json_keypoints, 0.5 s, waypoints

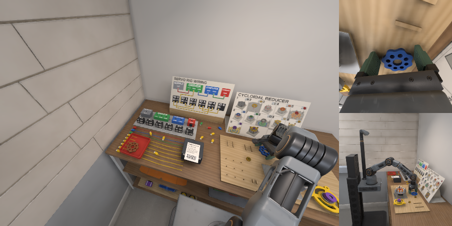R 570 -251 29, -1 1 -100, 90 44 -1, 82. Base. Head 18 42. Camera 20 192 697, 71 23 -67, 31 -95 0
{"arm": {"points": [571.1, -252.9, 148.9, 523.6, -273.7, 29.2, 615.6, -229.0, 28.7]}, "base": [0.0, 0.0, 0.000], "head": [0.313, 0.733]}

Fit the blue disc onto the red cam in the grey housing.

{"arm": {"points": [567.4, -245.3, 148.5, 521.1, -268.1, 28.7, 613.0, -222.9, 28.3]}, "base": [-0.1, 0.0, 0.000]}
